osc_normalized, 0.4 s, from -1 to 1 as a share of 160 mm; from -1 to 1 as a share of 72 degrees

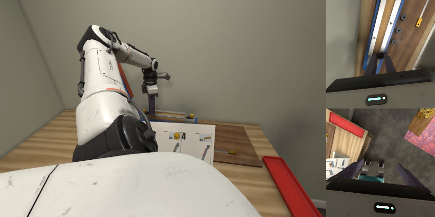R 435 -72 460, 0 0 -100, 0 -100 0, 128. L 148 761 125, 0 0 -100, 8 -100 0, 25. Base. Head 80 32. Camera 86 88 566, 15 83 -53, 98 -18 0

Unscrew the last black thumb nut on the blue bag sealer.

[0.000, 0.000, 0.000, 0.000, 0.000, 0.000, -1.00, 0.006, 0.002, -0.005, -0.004, 0.000, 0.037, 0.46, 0.000, 0.000, 0.000, 0.000, 0.000]
